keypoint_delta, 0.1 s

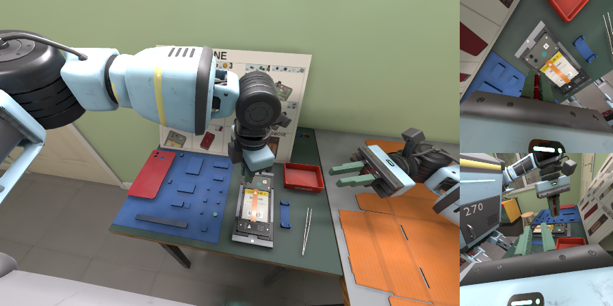R 239 327 220, -98 0 -18, -18 0 98, 20. L 43 369 255, 0 100 0, 34 0 -94, 10. Base. Head 9 49. Camera 438, 0 75 66, 100 0 0

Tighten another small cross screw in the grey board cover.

R500500500501499501501499501 L500497500497500508503500489 B500500500
